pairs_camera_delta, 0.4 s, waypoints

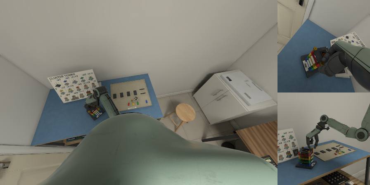R -393 120 848, 0 52 85, -100 -8 4, 10, tips 19 35 148, 20 77 150, 8 52 87, -14 49 79. Base. Camera 941, 0 -53 -85

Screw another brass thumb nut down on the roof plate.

position x=-1 y=+1 z=-1 rotation rx=+0.0 ry=-17.5 rz=-28.3 grip=-8 thumb thumb_x=+1 thumb_y=+4 thumb_z=+1 index index_x=+1 index_y=-8 index_z=+0 middle middle_x=-1 middle_y=+1 middle_z=+2 ring ring_x=+0 ring_y=+0 ring_z=+1 | base forward=+0 left=+0 turn_left=+0.0
